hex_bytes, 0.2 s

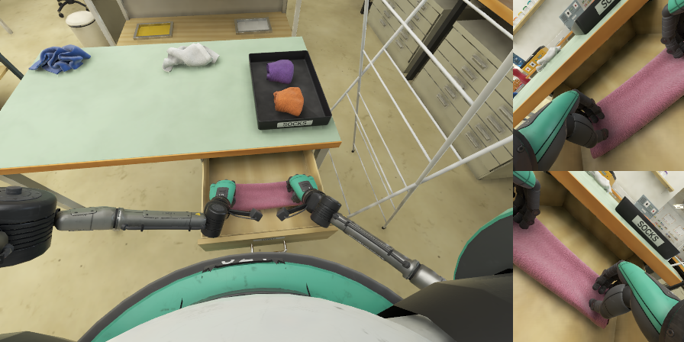R 128 680 303, -4 99 15, -22 -15 96, 16, tips 15 29 125, 21 61 125, 4 61 125, -13 62 122, -27 64 109. L -83 680 286, 0 99 15, -1 15 -99, 19, tips 15 -28 125, 21 -61 126, 3 -61 125, -13 -62 121, -28 -63 109. Base. Head -6 57. Camera 1368, 0 87 50, 100 0 0

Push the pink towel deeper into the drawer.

7EC8B781E7968047FFD2A8008008008008008008008008008008008008008008007EC73F818876807802CD27F57EF7FB800800800800800800800800800800800800800800800800800
